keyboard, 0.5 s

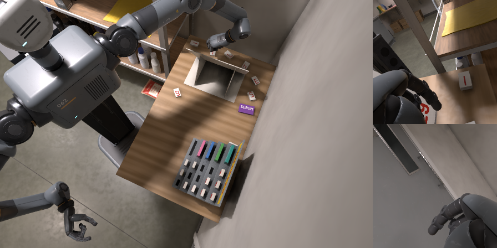R -395 1029 -130, 93 21 -29, -26 -14 -95, 23, tips 16 19 123, 26 74 125, 6 44 75, -13 40 67. L 158 1060 795, 0 99 17, 100 0 5, 25, tips 17 -18 123, 26 -75 125, 6 -44 75, -13 -41 66. Base. Camera 1145, 0 95 31, 100 0 0

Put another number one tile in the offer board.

L> a3 f32 w8 q1
